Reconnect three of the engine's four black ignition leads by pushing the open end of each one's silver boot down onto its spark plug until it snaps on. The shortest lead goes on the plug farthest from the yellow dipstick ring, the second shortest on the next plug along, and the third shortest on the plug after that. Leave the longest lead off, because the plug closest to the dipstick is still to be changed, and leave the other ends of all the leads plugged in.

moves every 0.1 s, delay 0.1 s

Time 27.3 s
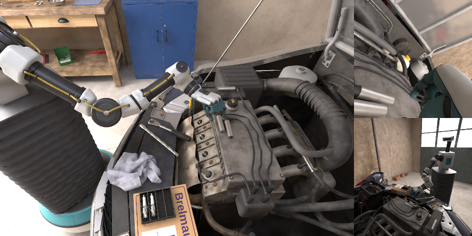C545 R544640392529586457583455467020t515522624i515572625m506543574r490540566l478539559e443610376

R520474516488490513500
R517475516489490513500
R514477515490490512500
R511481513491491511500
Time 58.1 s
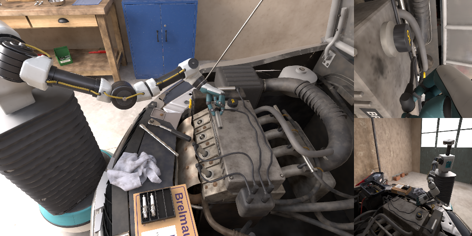C545 R545651409513574434598480497007t515530624i516560625m507545563r490541557l478541552e446619396

R485485499512508485500r500501499l500501499
R485490498513508485500
R486492497513507485500
R485494497513507484500
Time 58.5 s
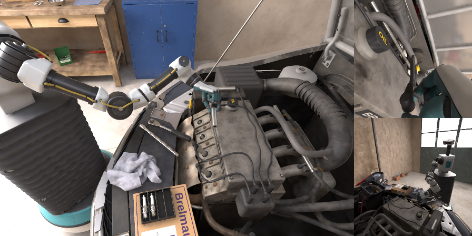C545 R541648409523581445591463482007t515530624i516560625m507545563r490542556l478542551e443625389

R485495496514506484500
R485496496514506484500
R486497495514505485500
R486498497514505485500
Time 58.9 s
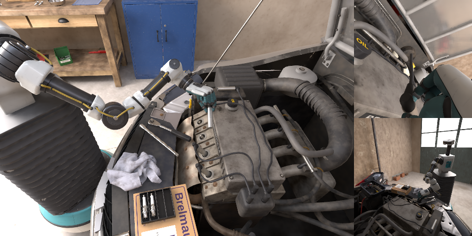C545 R536647408536583458580449468007t515530624i516560625m507545563r490542556l478542551e439630380

R487499496514504485500
R486500497515504485500
R486501496515504485500
R486501496516503486500
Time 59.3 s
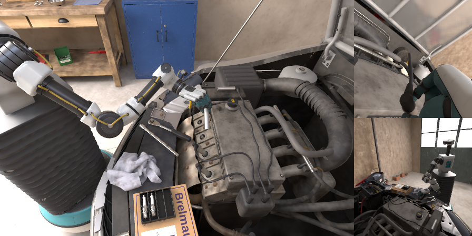C545 R532647408551581472567442453007t514530624i516560625m507545563r490542556l478542551e435633372

R487502496516503486500
R487503496516502486500
R487504496516502486500
R486504495516502486500
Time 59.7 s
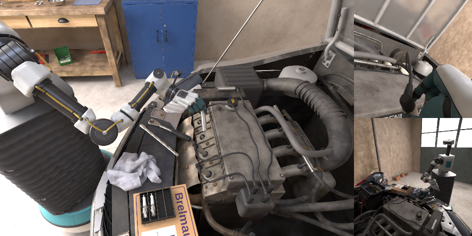C545 R528649407565575487554442439007t514530624i516560625m507545563r490542556l478542551e431634365

R486504495517502486500
R486505495517501487500
R487506495517501488500
R487507494518501488500
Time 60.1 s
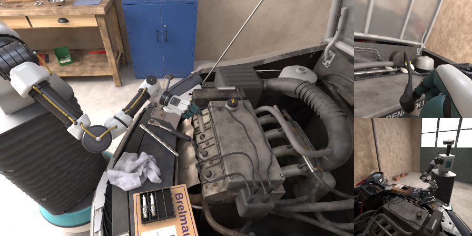C545 R523651406577563501543448426007t513530624i516560625m507545563r490542556l478542551e426636358

R486508493518500488500t506529489i505473488r500501500
R486510492518500488500
R486511492518500488500
R487512492518500489500
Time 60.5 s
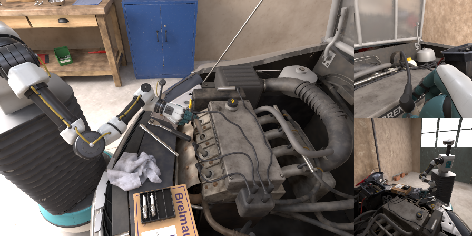C545 R519655403586548514536460416007t513530624i517560625m507545563r490543556l478542551e421637352

R487512491518500490500
R488512491516500492500
R490513492514500493500t507529488
R493513493511500494500
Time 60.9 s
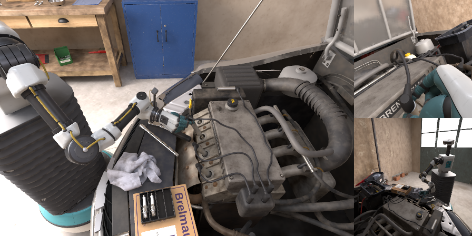C545 R515659400591534523533475409007t513531624i517560625m507545563r490543556l478542551e416638349

R496512494508500495500
R497508496
R498503499502500499500
Rt508528488
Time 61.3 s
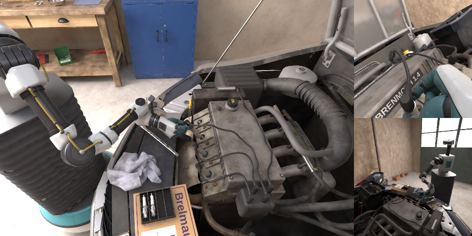C545 R514663399593528526532480407007t513531624i517560625m507545563r490543556l478542551e414639348

hold
hold
hold
hold
R500498501t508528489
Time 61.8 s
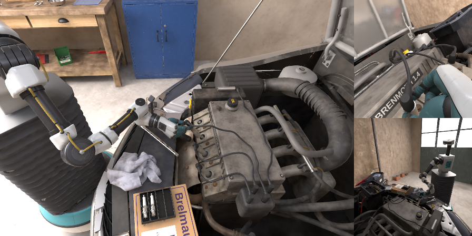C545 R514663399593528526532480407007t514531624i517560625m507545563r490543556l478542551e414639349

R501498501
hold
hold
hold
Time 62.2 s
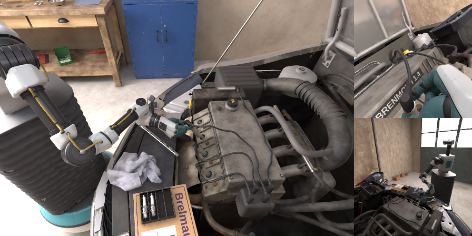C545 R514663399593528526532480407007t515530624i517560625m507545563r490543556l478542551e414640349

hold
R499498502
R500498503
R501498504
R502498504
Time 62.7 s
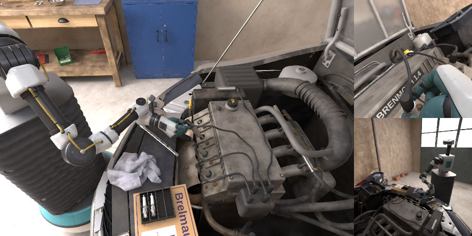C545 R515663400593528526532480407007t515530624i517560625m507545563r490543556l478542551e414640350

R502499503
R502500503
R501501502t508529488
R501501501
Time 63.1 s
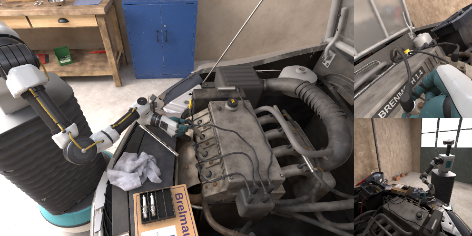C545 R516664401593528526532480407007t515530624i517560625m507545563r490543556l478542551e414641352

R501501500
R501501500
R501502500
R501502500
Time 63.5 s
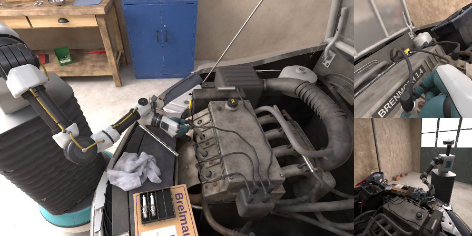C545 R517665401593528526532480407007t517530624i517560625m507545563r490543556l478542551e414642353

R502503499501500501500
R502504498502499501500
R503505497502499502500
R500499500500500500500
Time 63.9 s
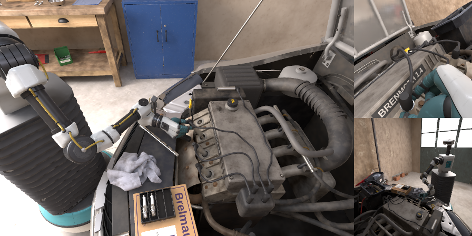C545 R517665401592527527533482407007t519530624i517560625m507545563r490543556l478542551e414641352

R500499502500500501500t503529489
hold
hold
hold
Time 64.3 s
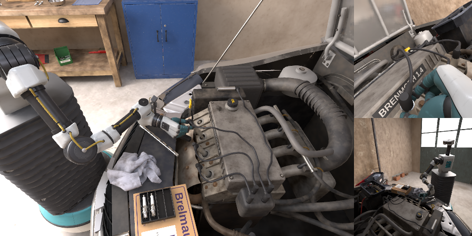C545 R517665401592527527533482407007t518530624i517560625m507545563r490543556l478542551e414641352

hold
R499500500501500501500
R498498500
R496496500501499501500
R496496498501499500500
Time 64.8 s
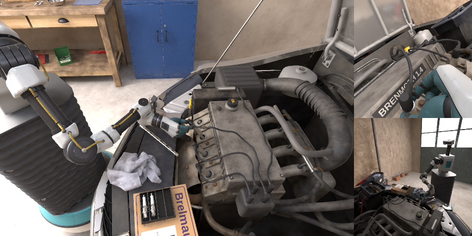C545 R516665401592528527533483407007t517530624i517560625m507545563r490543556l478542551e414640351

R496497497502499498500
R497499496
R498499496502499498500
R499499497
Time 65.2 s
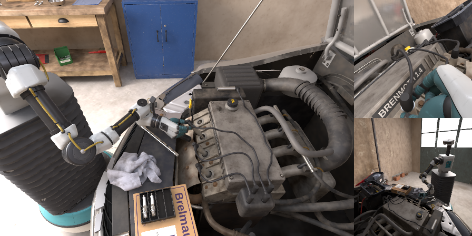C545 R516664400592526529534484407007t517530624i517560625m507545563r490543556l478542551e414639349

hold
hold
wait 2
R499498499
hold
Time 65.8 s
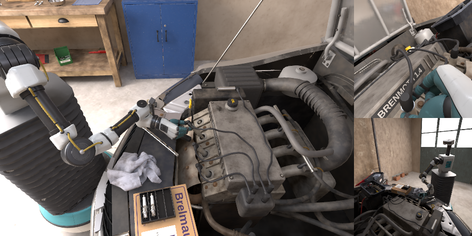C545 R516665400592525530535484407007t517530624i517560625m507545563r490543556l478542551e414639348

R500499499
R500500499
R501501500
R501501500
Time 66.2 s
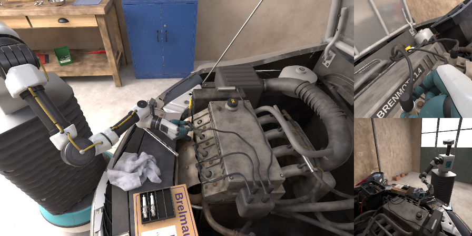C545 R516665399592525530534484407007t517530624i517560625m507545563r490543556l478542551e414639348

R501502501500501500500
R501503501
R501504501499501500500
R502503501t504530488
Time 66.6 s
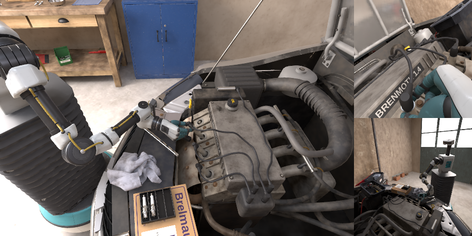C545 R517667399592525529534484407007t517530624i517560625m507545563r490543556l478542551e414641350

R502503501499501501500
R502503501499501502500
R502503500499501502500
R502503500499500502500
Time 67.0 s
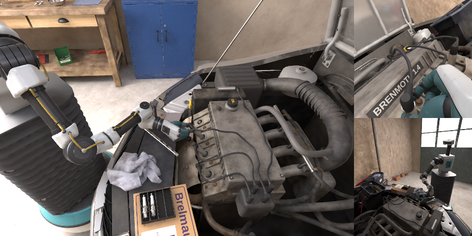C545 R518669399592527528533483407007t516530624i517560625m507545563r490543556l478542551e414641352

R502503500499500502500
R502503500499501502500
R502502500499501502500
R503502501499501503500
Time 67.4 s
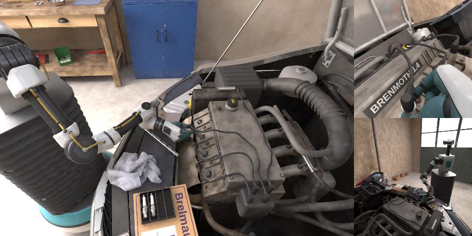C545 R519671399592530527533482407007t516530624i517560625m507545563r490543556l478542551e414642354

R503502501
R503503500500500502500
hold
hold
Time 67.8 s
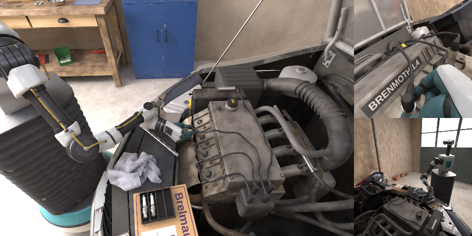C545 R520672400591532527533482407007t516530624i517560625m507545563r490543556l478542551e415642354

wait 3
Rt506538482i506466481
R499499500t507539480i507464479
Rt507540480
R500500500
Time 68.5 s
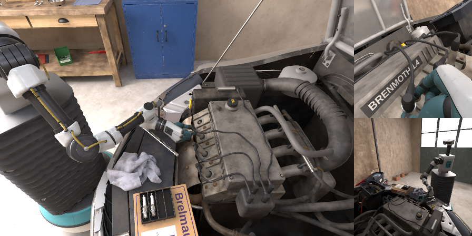C545 R520672400591532527533482407007t516530624i516560625m507545563r490543556l478542551e415642354

R501501500
R502503501
R503505501
R503506501
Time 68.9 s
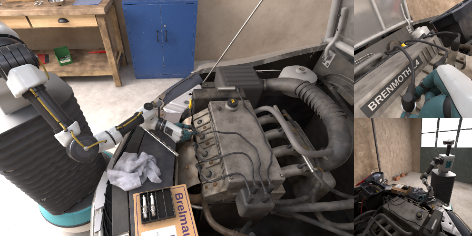C545 R520672400591532527533482407007t517530624i516560625m507545563r490543556l478542551e415642355

R504507501
R505508501
R505508501
R505510501t502540480i508464479
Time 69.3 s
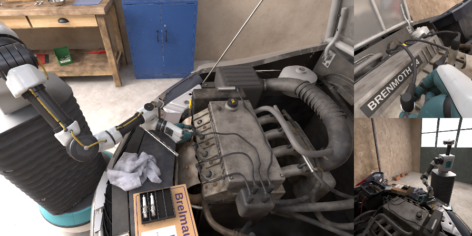C545 R521673399591531527533482407007t519530624i516559625m507545563r490543556l478542551e415642356

R506510501
R506511502
R506512501
R506512501
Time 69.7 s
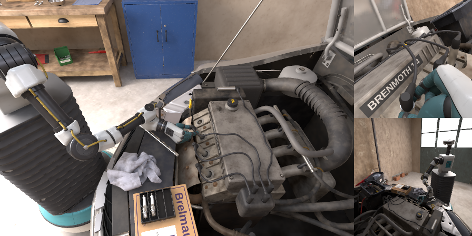C545 R521674400591531527533482407007t521530624i516559625m507545563r490543556l478542551e415643357

hold
R506511501
hold
hold
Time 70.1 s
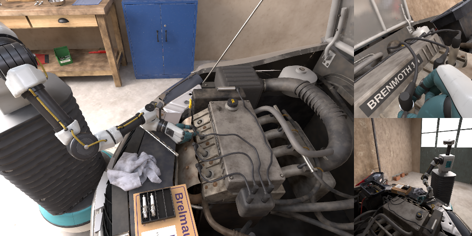C545 R522674400591531527533482407007t522530624i516559624m507545563r490543556l478542551e415643358

hold
hold
hold
R506510501
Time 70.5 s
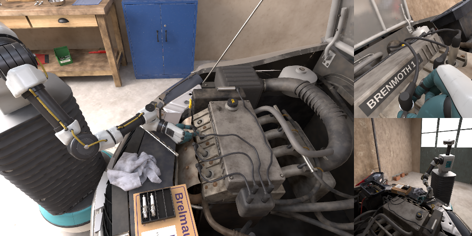C545 R522674400591531527533482407007t522530624i516559624m507545563r490543556l478542551e415643358

R506511501
R507512501
R507513501
hold
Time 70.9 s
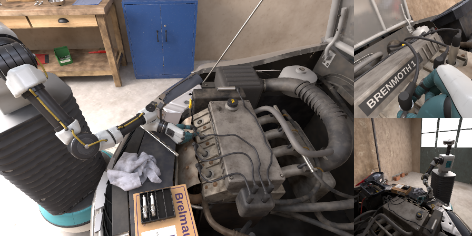C545 R522675400591531527533482407007t523530624i516558624m507545563r490543556l478542551e415643359

hold
hold
R503507501
R501503500
R499499500
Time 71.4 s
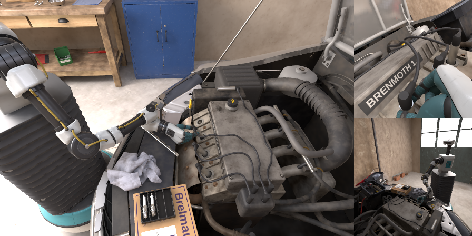C545 R522675400591531526533482407007t524530624i516558624m507545563r490543556l478542551e415643358

R498496500
R498496501
R498496501
hold
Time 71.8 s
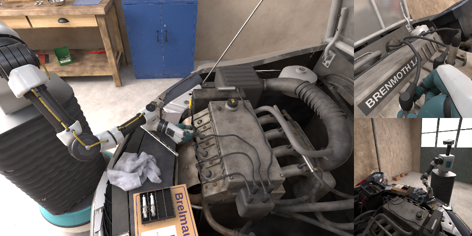C545 R522675400591533526533482407007t522530624i516559625m507545563r490543556l478542551e415643356

R498497501500500500500
hold
Rt499521493i504480492
Rt500499500i500499500
R499498500t500498500i499502500
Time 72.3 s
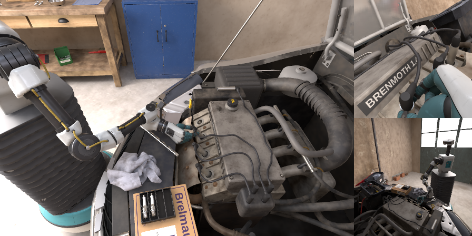C545 R522675400591533526533482407008t522529624i517559625m507545563r490543556l478542551e415643357

Rt500496500i499504500
Rt498492500i499510500m500500502r500499502l500499501
Rt495479499i499524499m500500504r500497503l501497503
Rt495483500i499520500m499500506r500498506l500499504
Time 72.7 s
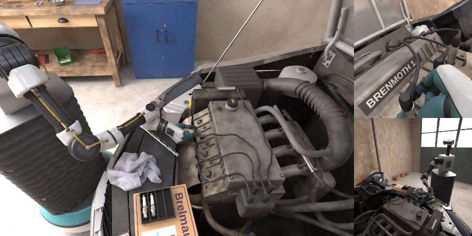C545 R522675400591533526533483407019t521522625i516568625m507545564r490542557l478541551e415643357

Rt496490500i500512500m499500506r500499504l500499503
R499498500t497498500m500500505l501499505
Rt498501500m500499505r500500502
Rl501500504
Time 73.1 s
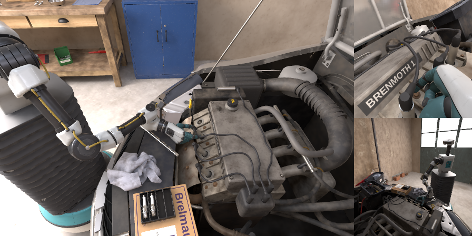C545 R522675400591533526533483407041t516508624i515584625m506545571r490540562l479539557e415643357

R499499500r500500502
Rr500500502
Rr500500502
R494498499r500500502
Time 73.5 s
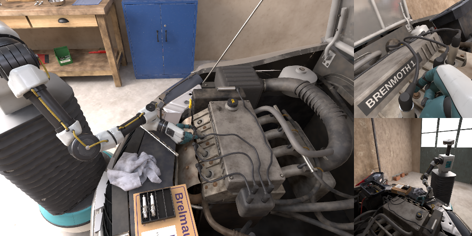C545 R522675400591533526533483407039t515509624i515584625m506544574r490540564l479539560e415643357

R487497496
R481491494
R480482493
R484470494
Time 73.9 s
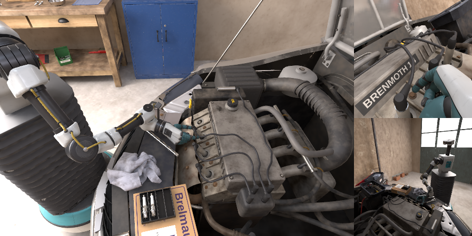C545 R517673398591533526533483407039t515509624i515584625m506544574r490540566l479539560e413641351

R491459497
R497454500
R499456501
R499464501
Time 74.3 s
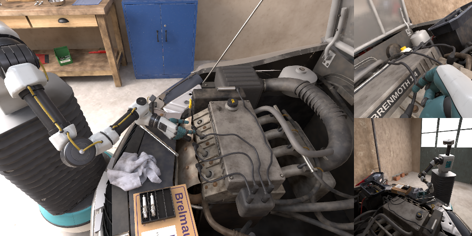C545 R514659397591533526533483407039t515509624i515584625m506544574r490540566l479539560e420632343

R499469501
R499478501
hold
hold
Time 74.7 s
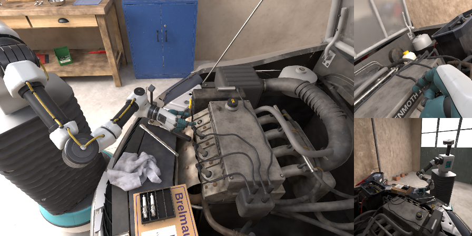C545 R514649397591533526533483407039t515509624i515584625m506544574r490540566l479539560e424625340

hold
hold
hold
R499498500
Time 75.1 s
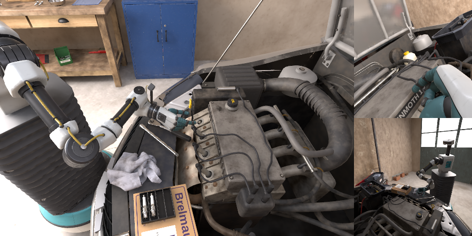C545 R514649397591533526533483407039t515509624i515584625m506544574r490540566l479539560e424625340

hold
hold
hold
hold
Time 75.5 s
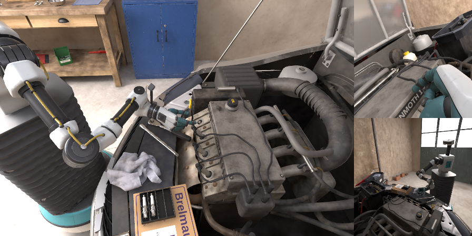C545 R514649397591533526533483407039t515509624i515584625m506544574r490540566l479539560e424625340

done
